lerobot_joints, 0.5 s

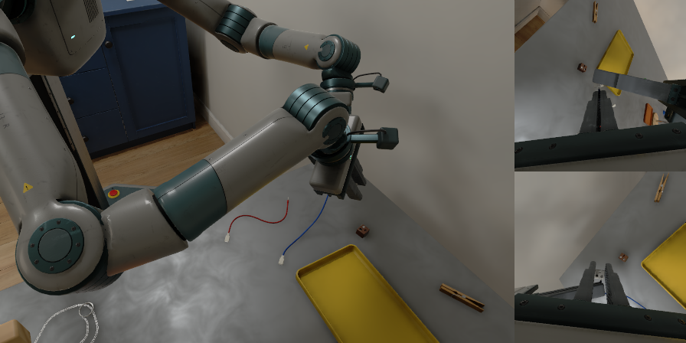R joints 53 47 -44 97 -115 75 60, 731 -287 102, 46 32 -83, -28 -84 -47, 19. L joints 62 -6 -55 60 -106 65 -141, 694 -271 94, 4 -74 -67, -17 -67 72, 3. Torso joints 679. Camera 549 -760 583, -2 72 -70, 100 6 4
{"right_j1.pos": 52.6, "right_j2.pos": 46.8, "right_j3.pos": -43.7, "right_j4.pos": 97.5, "right_j5.pos": -114.7, "right_j6.pos": 74.6, "right_j7.pos": 59.6, "right_grip.pos": 15, "left_j1.pos": 62.1, "left_j2.pos": -6.2, "left_j3.pos": -54.9, "left_j4.pos": 59.7, "left_j5.pos": -106.0, "left_j6.pos": 64.9, "left_j7.pos": -140.9, "left_grip.pos": 2, "t1.pos": 678.7}

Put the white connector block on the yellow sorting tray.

{"right_j1.pos": 52.5, "right_j2.pos": 46.7, "right_j3.pos": -43.7, "right_j4.pos": 97.4, "right_j5.pos": -114.8, "right_j6.pos": 74.4, "right_j7.pos": 59.6, "right_grip.pos": 0, "left_j1.pos": 60.5, "left_j2.pos": -3.9, "left_j3.pos": -55.7, "left_j4.pos": 66.3, "left_j5.pos": -107.2, "left_j6.pos": 65.4, "left_j7.pos": -136.8, "left_grip.pos": 0, "t1.pos": 678.7}
